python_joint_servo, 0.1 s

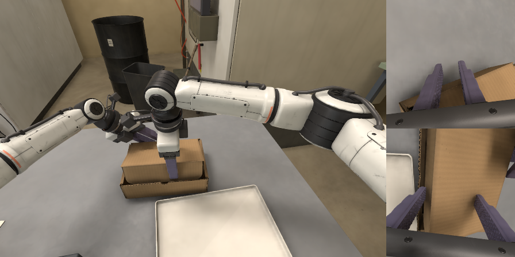R joints 84 12 -85 82 74 -91 -15, 523 -21 107, 17 -3 -98, 98 -10 17, 91. L joints 71 18 -75 50 99 -54 13, 670 34 57, 26 -60 -76, -19 -80 56, 30. Torso joints 355. Base. Head -10 40. Camera 152 -15 534, 76 -13 -64, -17 -98 0
right.servo_j([1.463, 0.214, -1.481, 1.431, 1.288, -1.585, -0.264])
right.gripper.move(0.091)
left.servo_j([1.236, 0.320, -1.305, 0.870, 1.726, -0.943, 0.231])
left.gripper.move(0.030)
torso.move(0.355)
base.move(0.000, 0.000, 0.000)
head.move(-0.175, 0.696)

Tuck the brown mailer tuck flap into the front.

right.servo_j([1.461, 0.196, -1.485, 1.337, 1.393, -1.589, -0.327])
right.gripper.move(0.090)
left.servo_j([1.236, 0.321, -1.305, 0.873, 1.727, -0.943, 0.237])
torso.move(0.353)
head.move(-0.174, 0.695)
